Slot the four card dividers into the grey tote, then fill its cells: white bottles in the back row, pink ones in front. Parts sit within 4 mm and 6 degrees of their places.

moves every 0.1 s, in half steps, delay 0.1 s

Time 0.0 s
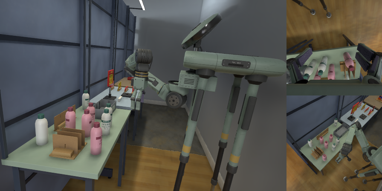C515 R501568455500600500475500403120e485529541

hold
B504502495
B514508484
B527515468
B540521453
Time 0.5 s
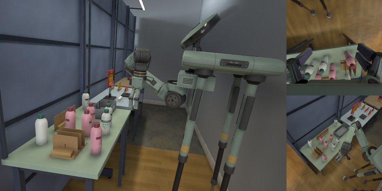C515 R497567457500600500472500404120e484529542

B550526442
B554528437
B554528437
B550525441
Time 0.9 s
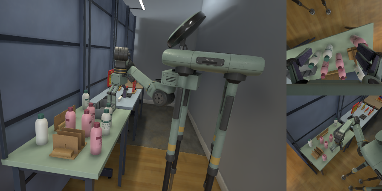C515 R469568472500600500457500410120e472529557

B543522450
B531516464
B517509480
hold
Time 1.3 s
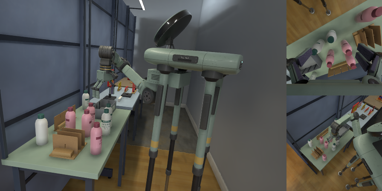C515 R449568488500600500446500416120e463529574

hold
hold
hold
hold
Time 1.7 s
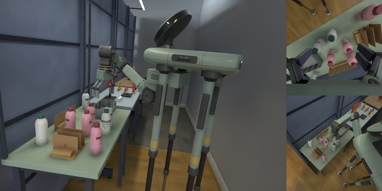C515 R450568488500600500445500416120e463529575

hold
R479504507500512500460
R457510516500526500460
R436516523500534500460
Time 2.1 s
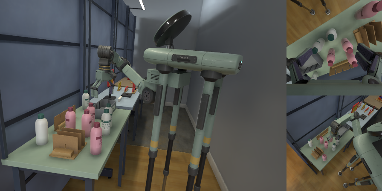C515 R447568489500600500441500419117e463529575

R429518528500536500460
R424520530500538500460
R423520528501538502460
R421520528501538502460
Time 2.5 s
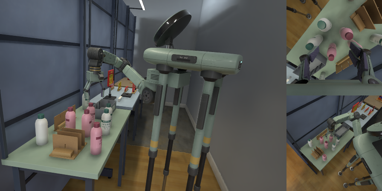C515 R432572495501600500422501437084e464530577

R421518528501538502460
R423520528501536502460
R423520528501536502460
R419520529499538503467
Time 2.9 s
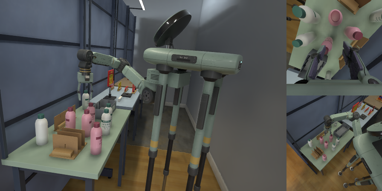C515 R416576501501600500408501460047e463531576

R421520528499538503500
R423524528501536502500
R425526527501536502500
R426530524501536502500
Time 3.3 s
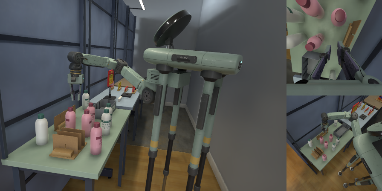C515 R400581507501600500401501485019e460533574

R427534526501536502500
R433544522501528502500
R442554521501520502500
R462554514
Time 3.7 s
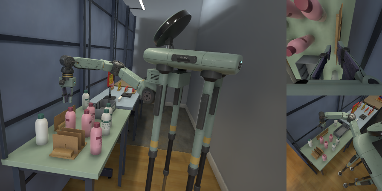C515 R386589512501600500400501508019e455536570

R484544504498502501500
R497524499
hold
R500500500501500502500
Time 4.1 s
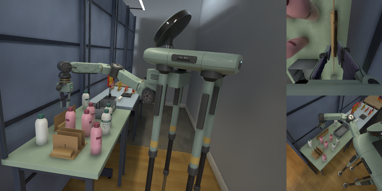C515 R382596513500600500401501511019e452541570

R500500500
R500504500
R501518497
R501536497
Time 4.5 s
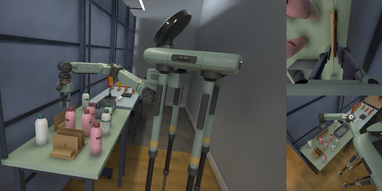C515 R382597513500600500401500511019e453541570

R502546499
R500546500500500500481
R500530500
R500518500
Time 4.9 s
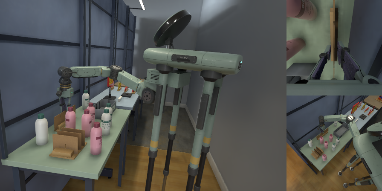C515 R383606513500600500401500511019e452545571

R500506500
hold
hold
hold
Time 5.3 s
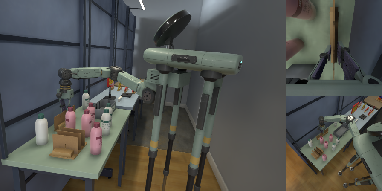C515 R383607513500600500401500511015e452546571

hold
hold
hold
R500476500
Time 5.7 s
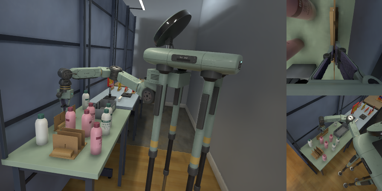C515 R383607513500600500401500511002e452546571

R501450502
R505420507
R514408514
R527406535498500501500
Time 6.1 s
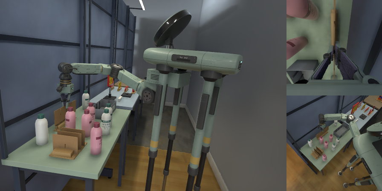C515 R383596514500600500401500511002e453542571

R543420555497500499500
R557442575
R563462581497500499500
R567478586497500499500
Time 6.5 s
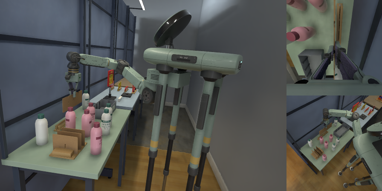C515 R393581526499600499401499511002e463534578

R568488588
R571494591497500499500
R570496589
R571498591497500499500
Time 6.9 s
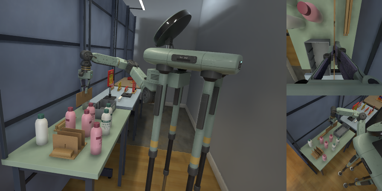C515 R407578543499600497401499511002e480534591

R570498589
R569500590497500497500
R568504588e590518531
R564514583497502499500e588520526
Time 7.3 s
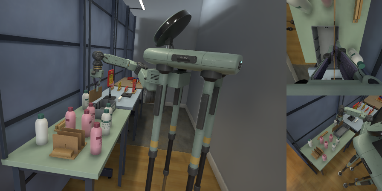C515 R421577562499600495401500511002e500537601

R559522575
R540532553
R523536528
R505526509
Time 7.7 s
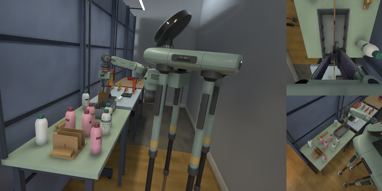C515 R432582575499600494401500512002e516542606

R501514502
R500506500
R500506500
hold
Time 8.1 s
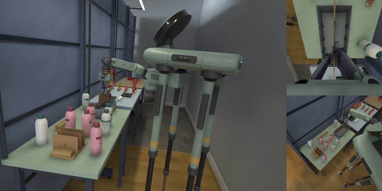C515 R432585576499600494401500512002e517544606

hold
hold
R500506500500498500500
R501512502
R501518502
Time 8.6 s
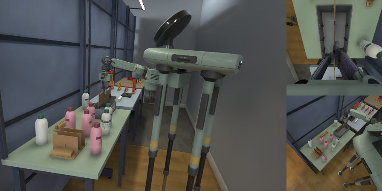C515 R432586576499600494401500511002e517544606

R500520500501500502500
R500516500
R500508500503500501500
R499506498508500499500
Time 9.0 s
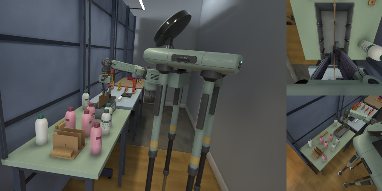C515 R432590576499600494401499511002e517546607

R500508494510500499500
R500506494508500499500
hold
hold
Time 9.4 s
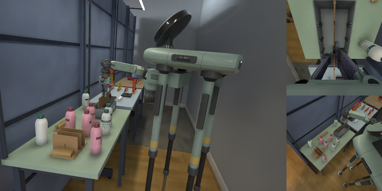C515 R432591575499600500401499511002e516545606

hold
R500520500
R500540500
R500556500
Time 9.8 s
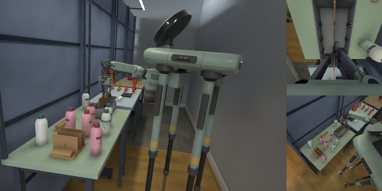C515 R432594575499600500401499511002e516545606

R500556500
R500554500
R500544500
R500530500
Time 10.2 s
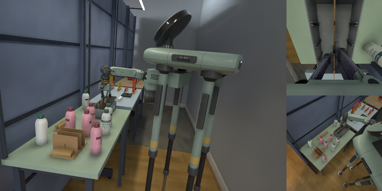C515 R432605575499600500401499511002e516550608

R500514500
R500506500
hold
hold
R500500500500500500513
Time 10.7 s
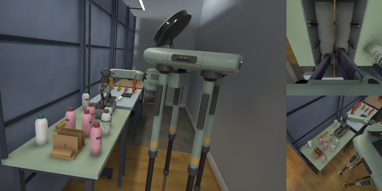C515 R432608575499600500401499511002e517552608

R500498500
R500492500
R500484500
R500466500
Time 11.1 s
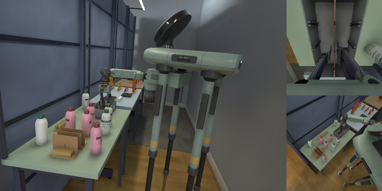C515 R432607575499600500401499511019e517552608

R499446498500498500500
R499420485500486500500
R497406469499472498500
R497406444499462498500
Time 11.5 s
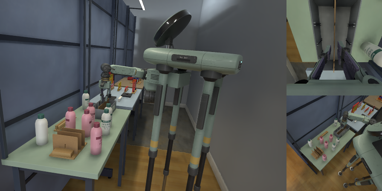C515 R432597574499600500400499507019e516547607

R497422420500460500500
R496446401500462500500
R494466389500462500500
R495480381499460498500
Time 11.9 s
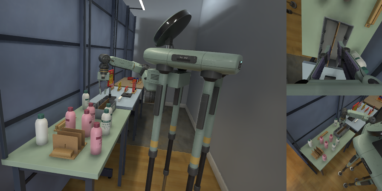C515 R431580560499600500402499481019e508540604

R495490381499460498500
R497496384499462498500
R494498383500462500500
R493496381498462501500
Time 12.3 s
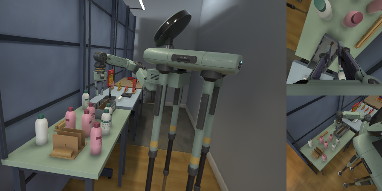C515 R430577535500600500411500454019e492536598

R495496381498462501500
R496496382498462501500
R496498382500462500500
R495498381500462500500
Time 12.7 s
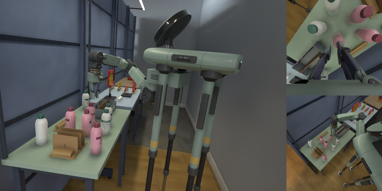C515 R429577511500600500426500432019e475532587

R494496383498462501500
R495496385498462501500
R494496383498462501500e435490407
R494502383498462501500e442492404
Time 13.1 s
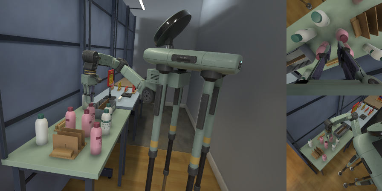C515 R428576487500600500448500415019e458530570

R496508382498462501500
R495524385500462500500
R496542393500464500500
R496568417498468501500
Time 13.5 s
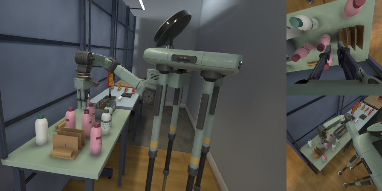C515 R427578463500600501472501404019e446530550

R497584446498476501500
R498576475498488501500
R499558492
R500530500
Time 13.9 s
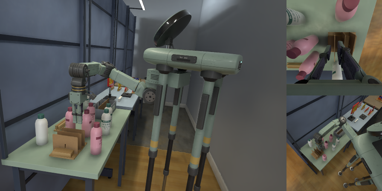C515 R427593450500600501490501401019e439537539

hold
hold
hold
R498518501
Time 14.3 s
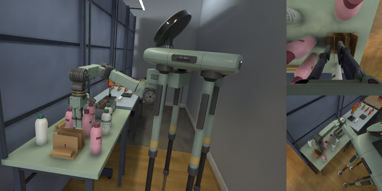C515 R427596450500600500490500401019e439539539

R498536501
R500546500
R502544499500500500481
R500532500
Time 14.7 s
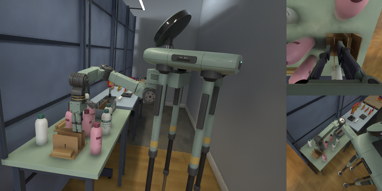C515 R427603450500600500490500401019e438542539

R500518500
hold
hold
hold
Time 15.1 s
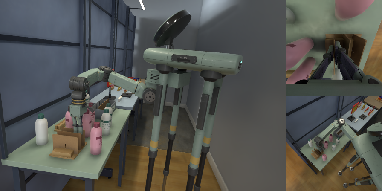C515 R427607450500600500490500401003e437544539

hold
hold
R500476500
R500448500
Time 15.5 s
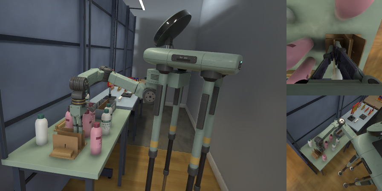C515 R427607450500600500490500401002e437544540

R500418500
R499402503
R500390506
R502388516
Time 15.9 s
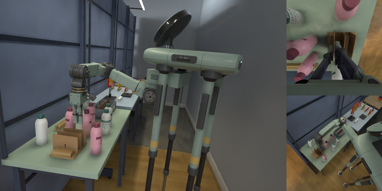C515 R427589450500600500490500401000e440538539

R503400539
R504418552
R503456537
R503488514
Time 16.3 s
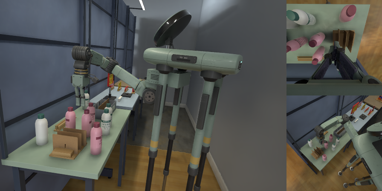C515 R427570458500600499490499401000e444529544

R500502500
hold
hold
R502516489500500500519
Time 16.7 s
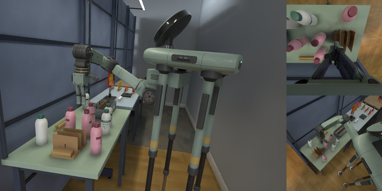C515 R427570458500600500490500401000e445529545

R504536475
R505562466
R506578464
R506588470
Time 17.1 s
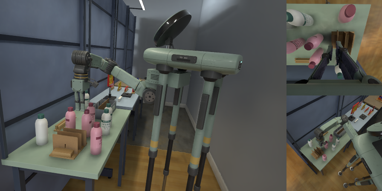C515 R428579453500600500490500401013e443531542

R504584482
R502568493
R499546498
R500524500
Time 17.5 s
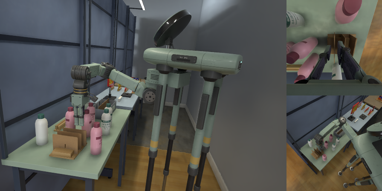C515 R429595450500600500490500401019e439538539

hold
hold
hold
R500518500
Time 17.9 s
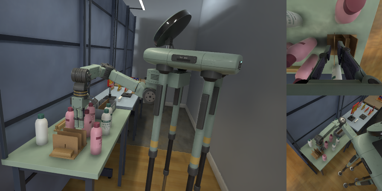C515 R429596450500600500490500401019e439540540

R499536498
R499546498
R500542500500500500481
R500532500
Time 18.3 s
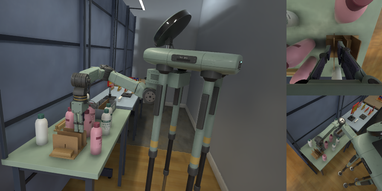C515 R429604450500600500489500401019e438542539

R500516500
R500506500
hold
hold
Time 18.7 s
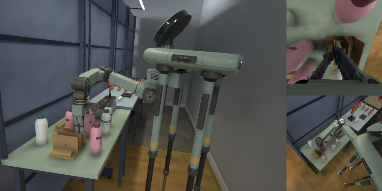C515 R429607449500600500489500401002e437544540

R500478500
R500450500
R500416500
R501400502
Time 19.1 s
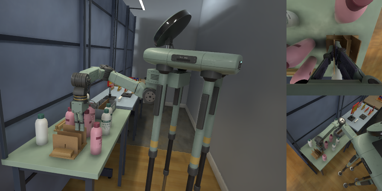C515 R429600449500600500489500401002e438542540

R500390506
R502390516
R503398537
R503412563
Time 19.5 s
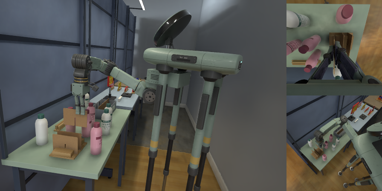C515 R429578452500600500490500401002e442533540

R506432587
R507454604
R510476611
R509490614
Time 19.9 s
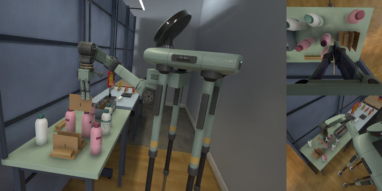C515 R431565470500600499489499401002e448528553

R510496616
R508500616e554522591
R509502614
R508502618e575514584
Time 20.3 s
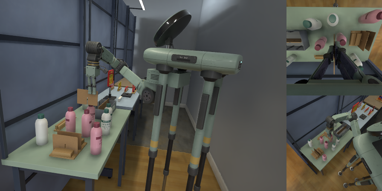C515 R432564493500600499490499401002e458532572

R510502616e585506578
R508500618e598494573
R509500614e594496562
R510502616e601496555
